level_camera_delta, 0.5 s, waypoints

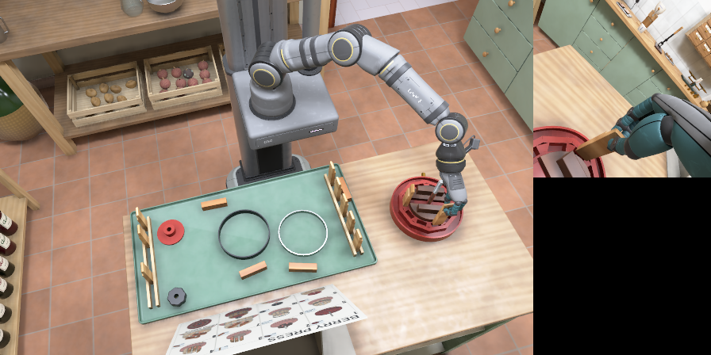R 415 981 496, -1 100 -3, 15 -2 -99, 3, tips 12 33 105, 18 49 105, 4 49 105. Base. Camera 1128, -5 85 52, 100 5 0

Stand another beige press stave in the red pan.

R500510501500502499497t500511496i500494499m500494498 B500500500
